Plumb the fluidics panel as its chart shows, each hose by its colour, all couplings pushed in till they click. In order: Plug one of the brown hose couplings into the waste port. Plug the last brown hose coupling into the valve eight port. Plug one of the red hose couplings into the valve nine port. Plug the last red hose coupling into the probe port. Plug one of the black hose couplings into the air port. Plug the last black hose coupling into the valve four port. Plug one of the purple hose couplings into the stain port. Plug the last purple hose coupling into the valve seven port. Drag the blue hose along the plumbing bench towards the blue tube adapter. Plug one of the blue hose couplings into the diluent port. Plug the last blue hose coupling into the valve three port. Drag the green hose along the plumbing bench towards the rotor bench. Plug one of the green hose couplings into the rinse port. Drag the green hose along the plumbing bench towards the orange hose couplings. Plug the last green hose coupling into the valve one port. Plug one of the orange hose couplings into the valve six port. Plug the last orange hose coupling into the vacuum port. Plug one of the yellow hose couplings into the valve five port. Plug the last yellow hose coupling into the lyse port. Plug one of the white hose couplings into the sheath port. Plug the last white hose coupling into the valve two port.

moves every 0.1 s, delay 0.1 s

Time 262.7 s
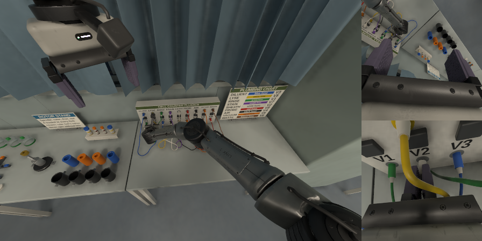C548 R452667389491550586599500510006e519599324 L465535301500600499425500434094e441505226

R501492516e499498500
R502493509
R501492516
R500490525
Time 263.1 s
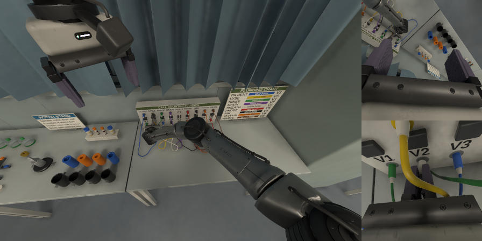C547 R452666389491548587599500511006e520598324 L465535301500600500425500434094e442505225

R500489527
R500489527
hold
R500489527
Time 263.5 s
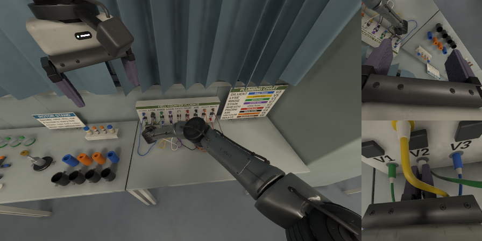C548 R452666390491550586599500510006e519598325 L465535301500600499425500434094e442505226

R500490525
R501495516
R502500506
R502502504
hold
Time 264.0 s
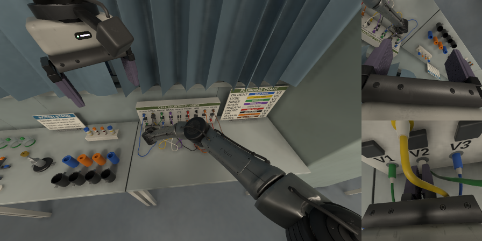C547 R452666388491547588599501510006e520599324 L465535301500600500425500434094e442506225

hold
hold
R502500502
R502500500
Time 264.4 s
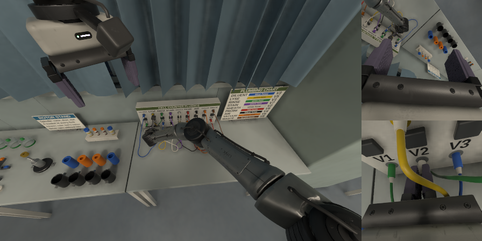C547 R453667388491546588599501510006e520599324 L465535301500600500425500434094e442506225

hold
hold
R502500500
R503500502
